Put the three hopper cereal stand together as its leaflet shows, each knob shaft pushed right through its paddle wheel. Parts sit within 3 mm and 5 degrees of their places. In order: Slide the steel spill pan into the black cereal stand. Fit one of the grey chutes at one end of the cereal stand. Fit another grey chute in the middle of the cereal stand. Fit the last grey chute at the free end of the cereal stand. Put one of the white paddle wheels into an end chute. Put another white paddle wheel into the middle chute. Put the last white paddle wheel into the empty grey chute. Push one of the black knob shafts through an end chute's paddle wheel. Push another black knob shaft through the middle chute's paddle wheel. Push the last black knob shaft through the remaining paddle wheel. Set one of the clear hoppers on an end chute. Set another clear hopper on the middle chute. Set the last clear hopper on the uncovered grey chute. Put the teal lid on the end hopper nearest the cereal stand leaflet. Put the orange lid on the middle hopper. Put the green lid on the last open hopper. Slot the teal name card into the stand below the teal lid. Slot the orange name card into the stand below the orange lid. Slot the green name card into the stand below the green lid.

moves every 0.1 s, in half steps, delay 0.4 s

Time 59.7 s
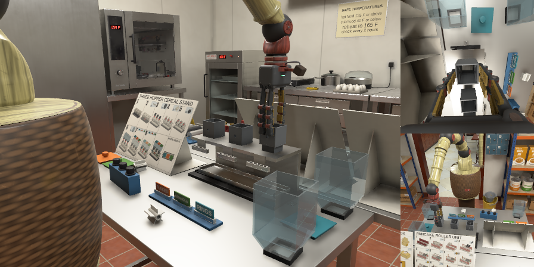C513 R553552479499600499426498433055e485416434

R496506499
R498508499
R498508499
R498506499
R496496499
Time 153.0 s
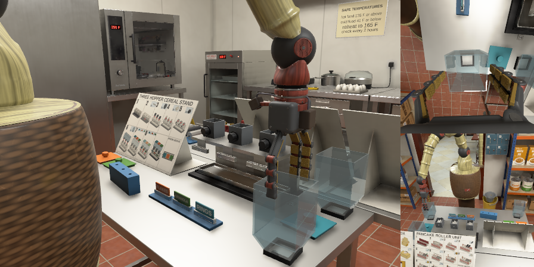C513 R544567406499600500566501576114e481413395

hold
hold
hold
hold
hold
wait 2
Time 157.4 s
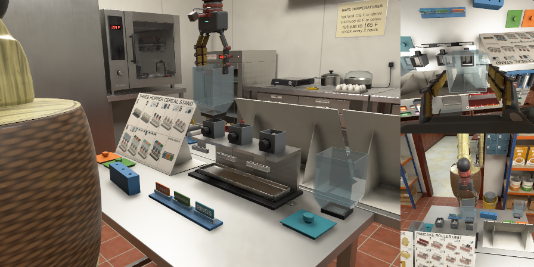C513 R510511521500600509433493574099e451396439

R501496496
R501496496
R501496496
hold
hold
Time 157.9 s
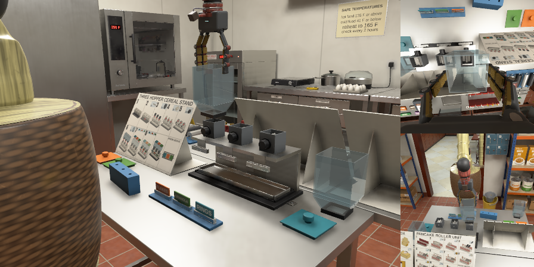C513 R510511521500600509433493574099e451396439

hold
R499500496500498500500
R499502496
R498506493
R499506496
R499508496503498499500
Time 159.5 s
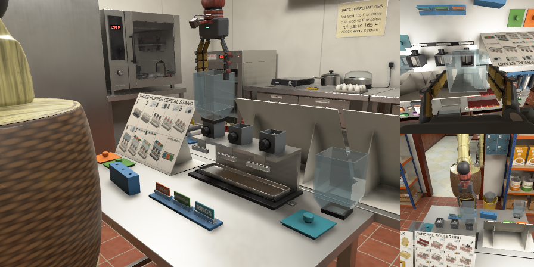C513 R511516521500600509432493573099e452399440

R501498511496500499500
R499498508496500499500
R499498508496500499500
R499500502
R501500498500500500500
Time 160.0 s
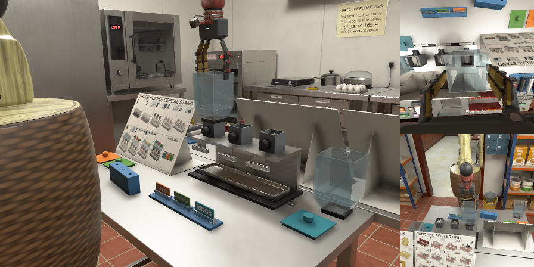C513 R511516524499600503432497573099e454402444

R499502491
R499500491
hold
R500500494
hold
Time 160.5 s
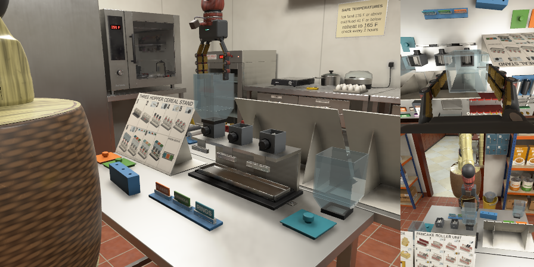C513 R511517526500600500432500574099e454404447

hold
R499496497
hold
hold
hold
hold
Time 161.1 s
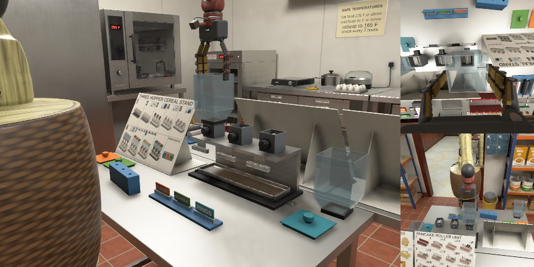C513 R511517525500600500432500574099e454404447

hold
hold
hold
R499496496500500500510
hold
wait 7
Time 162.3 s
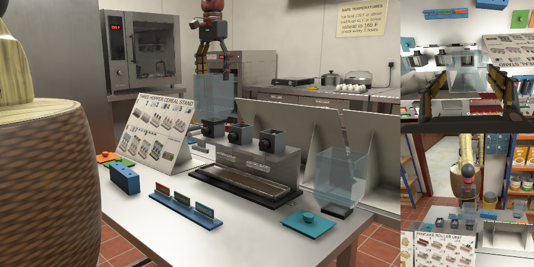C513 R511517525500600500432500574105e454404447

hold
hold
R499496496
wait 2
R499494497
R499488497
R499478496
R498462495
R492450497500500500510
R470456502499502502500
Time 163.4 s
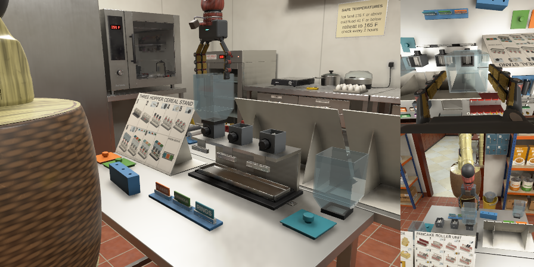C513 R511517525500600500432500574109e454404447

R443472506
R416488512500504500500
R398498514500504500500
R391508516500504500500
R393514516499504502500
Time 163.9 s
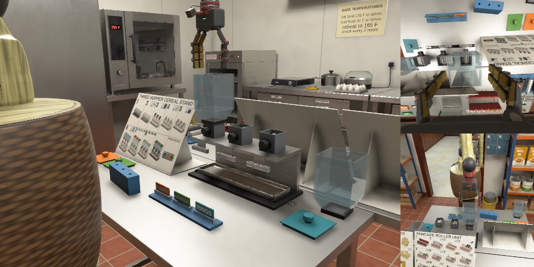C513 R507508525499600500433500574109e451399445

R398526514501504503500
R403534513501504503500
R403540513
R402542515501502503500
R401542513501502503500
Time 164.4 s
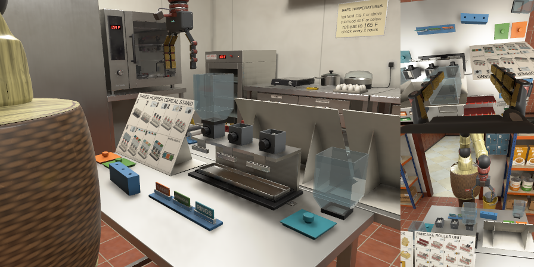C513 R480510530500600499436500576119e439394445

R401544511
R401542513500502500500
R403542513
R403544513501502503500
R403544513
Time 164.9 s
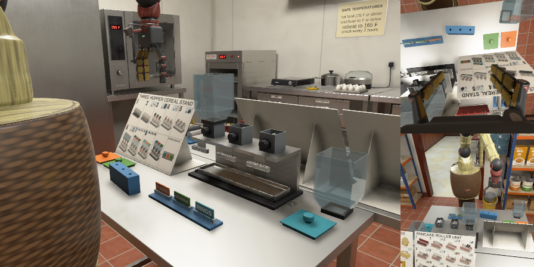C513 R454522534499600500438500578119e429396448

R403544513501502503500
R403542513
R401542513502502501500
R401542513501502503500
R401542513501502503500
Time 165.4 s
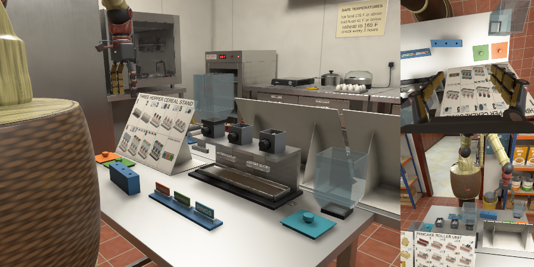C513 R429534539499600499439500579119e418400455

R403544513501502503500
R403542513
R403542513501502503500
R403540513502504501500
R409540511502504501500
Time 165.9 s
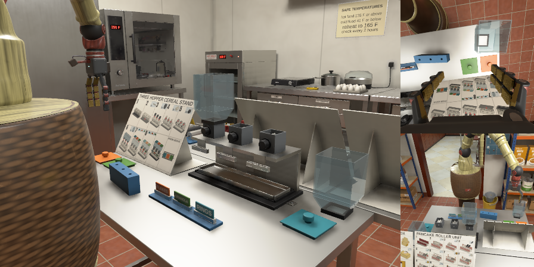C513 R402546543499600499441500580119e406408462

R427530509
R452518505501502503500
R478506501
hold
hold
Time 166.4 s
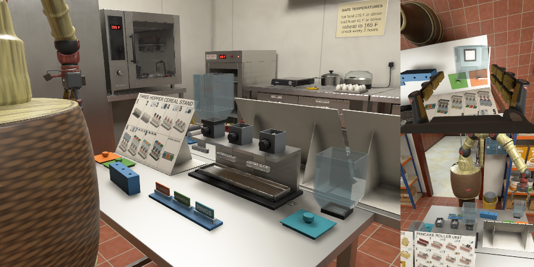C513 R378558547500600499443501582119e393418468

hold
R499496497
hold
R501500496
R506506496500498500500
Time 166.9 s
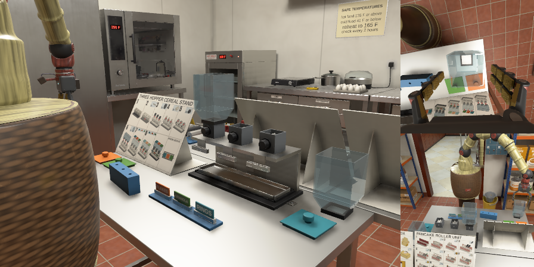C513 R373560548499600499443500582119e390421470

R506516496500498500494
R506524496500498500500
R504526495
R503520499
R501510498
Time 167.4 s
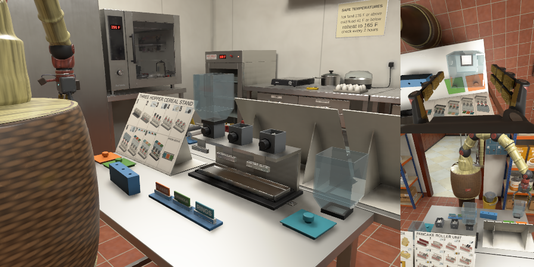C513 R374561548499600499443500582119e390421470

hold
hold
hold
R501496496502500501476
hold
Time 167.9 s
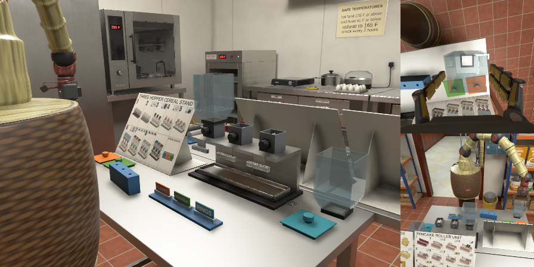C513 R374567548499600499442500582113e390425472

R501496498500500500500
hold
hold
hold
hold
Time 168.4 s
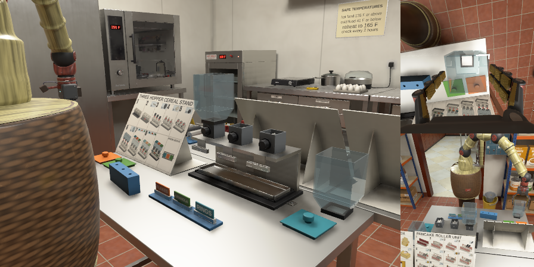C513 R374567547499600500442500582112e390425472

hold
hold
hold
R501486496
R504472493
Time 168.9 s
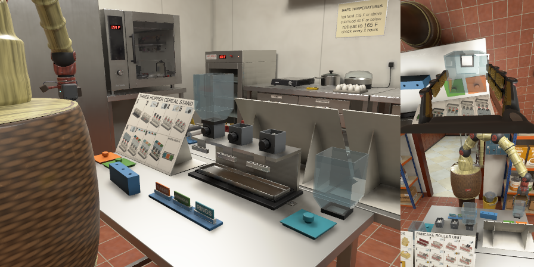C513 R374567548499600499442500582099e390425472

R519456487502498501500
R540448476500496500500
R566446461500494500500
R586450451499492502500
R595456446501492503500
R596458448500494500500
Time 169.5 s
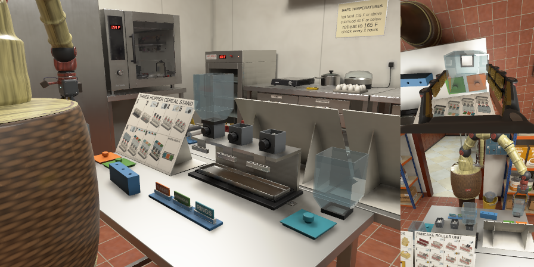C513 R377562546499600500441499581099e391422470

R594458447501494498500
R594456447
R595456446500496500500
R597458444500496500500
R596458446500496500500
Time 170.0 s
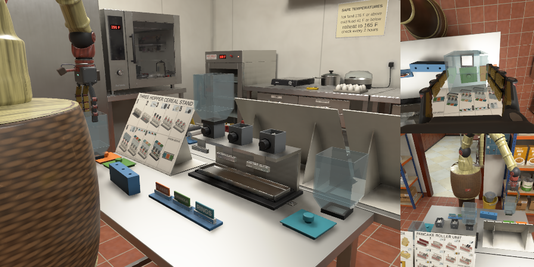C513 R399551534497600501436497577099e403407460

R596456446
R596456448501498498500
R596456448503498499500
R596456446
R597456444501500498500
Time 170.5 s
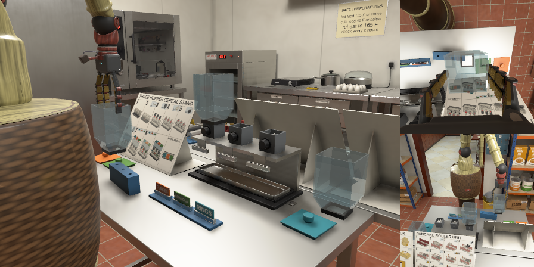C513 R424541520496600503434495575099e415396447

R598458447501500498500
R596458446
R596456448501500498500
R596456446
R596456446501502496500
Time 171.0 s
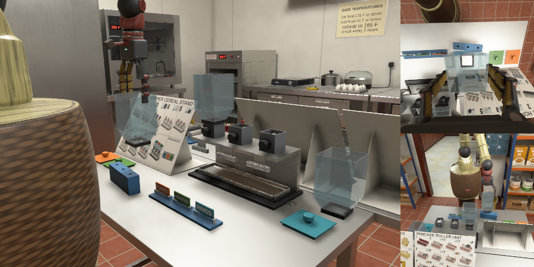C513 R449530507496600505433494574099e424388434

R598456447503502497500
R598456447
R598456447501500498500
R598458447501500496500
R598458449
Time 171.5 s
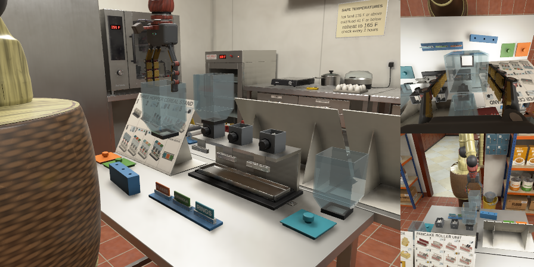C513 R473520493497600507433493574099e432383422

R593460456501500496500
R589464469
R580474500
R574486530
R567496550
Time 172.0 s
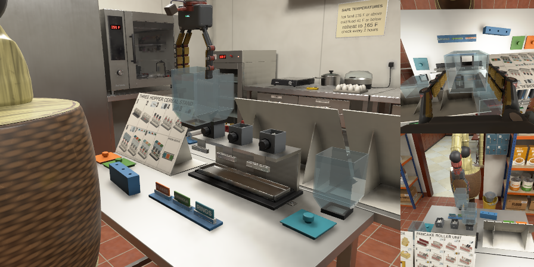C513 R498510480497600509433492573099e438380414

R564496555
R559494556
R556494553
R547502543
R536512531
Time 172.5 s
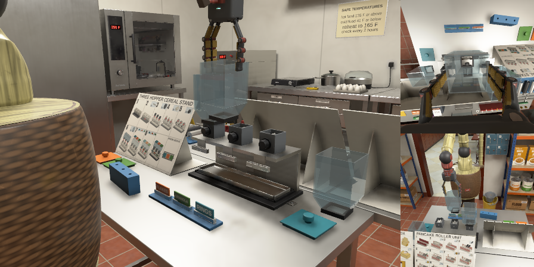C513 R519507485498600508432492573099e449384418

R518516517
R504514506
hold
hold
Re501518503
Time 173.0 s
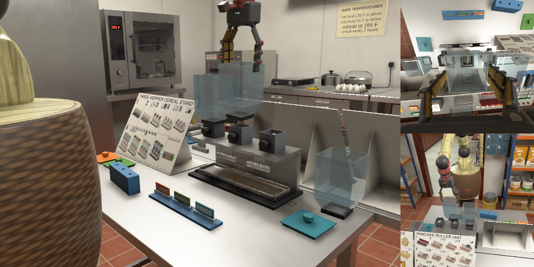C513 R532509497498600509432492573099e460393428

hold
hold
R498496499
R496500499501498498500
R496502499
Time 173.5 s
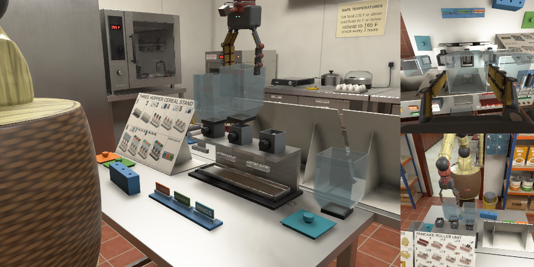C513 R532510497499600509432492573099e461394428

R496504501
R497504501
R497508501
R498508499
R497508497
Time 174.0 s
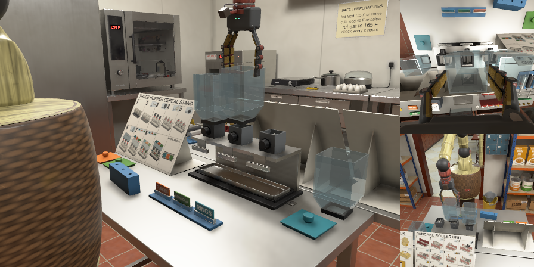C513 R532512497499600509432493573099e460395429

R497506497
R497502501
R497500508
R497498509
R499496510
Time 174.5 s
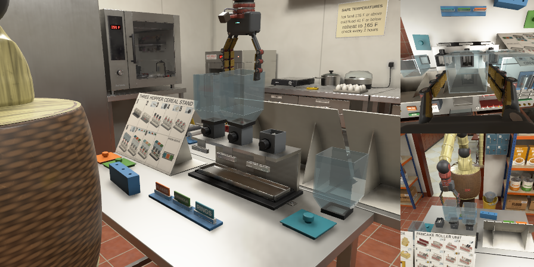C513 R532515497499600509432493573099e461396429

R499494510498500499500
R498496512496498501500
R498500512494498500500
R498500512496500501500
R497500509496500499500
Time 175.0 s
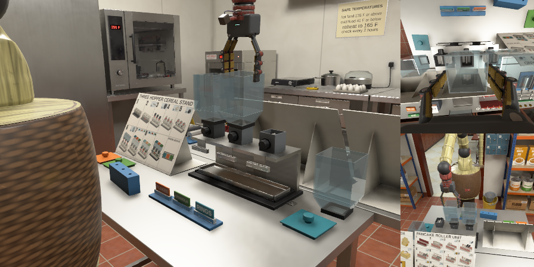C513 R532516499499600508432493573099e462398431

R497498509496500499500
R497498503
R497500497
R498500493502498501500
R498502493
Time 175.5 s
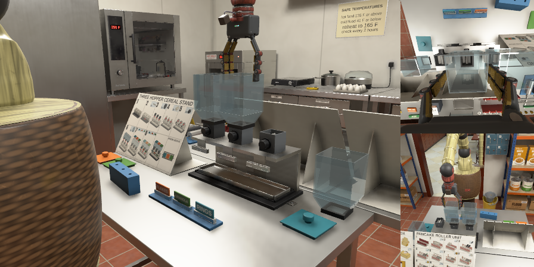C513 R532516503499600500432499573099e463401436

hold
hold
hold
R497500497500500500510
hold
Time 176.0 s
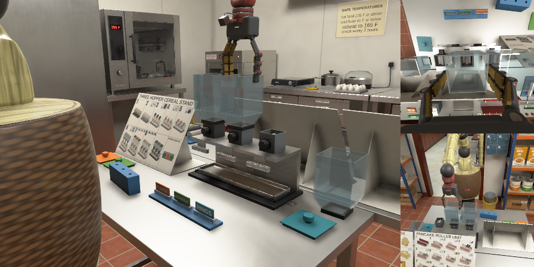C513 R532517502498600500431499573099e464402437

hold
hold
hold
hold
hold
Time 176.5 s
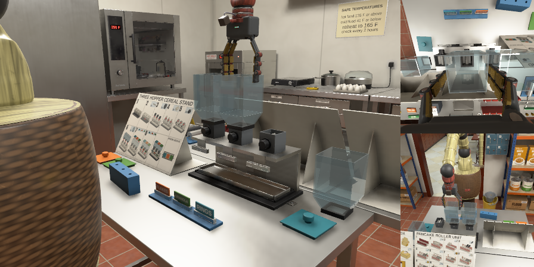C513 R532517502498600500431499573100e464402437

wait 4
R496496499
hold
hold
hold
R499486497
R499474497500502500500
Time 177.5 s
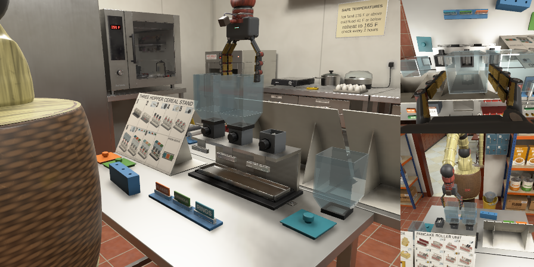C513 R532518502498600500431499573109e464402436

R499458497
R503450492500502500510
R519454481
R537466466
R560484448
R577498435
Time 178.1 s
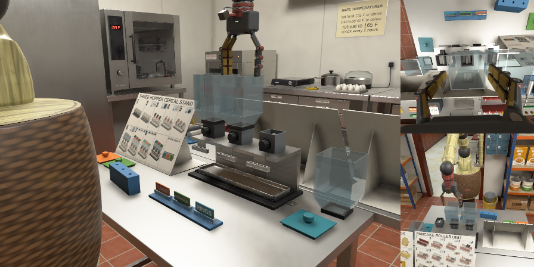C513 R532512502498600500432499573109e463400436

R585504430
R583508429499502497500
R576518433
R567536438499500497500
R560556447
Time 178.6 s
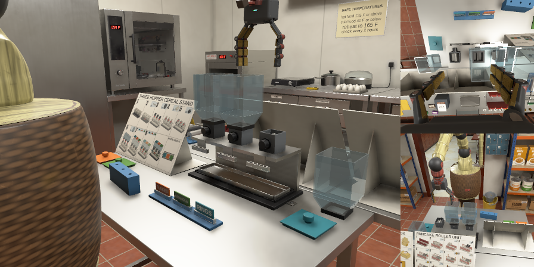C513 R546507491498600500432498573119e468399431

R555572451
R552580454
R552580454501498498500
R552580454
R552580454
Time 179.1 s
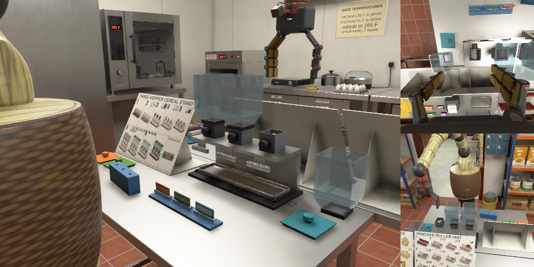C513 R565517475498600499432499574119e480407426

R552580454
R552580454499498497500
R551580456
R548574457
R537558466501498496500
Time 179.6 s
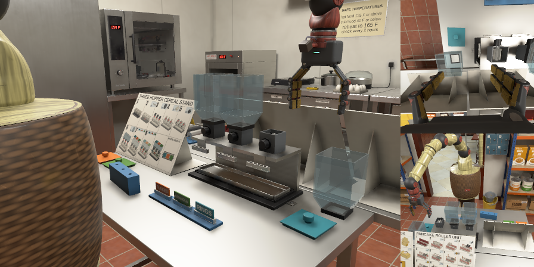C513 R580539462497600500432499573119e493423423

R525538477
R508516490
hold
R496494501
Re504530506
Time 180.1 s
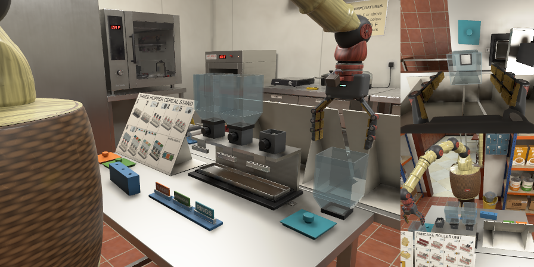C513 R593558452498600500430499572119e504442419

hold
hold
R498502499
R496510501500500500494
R494522500
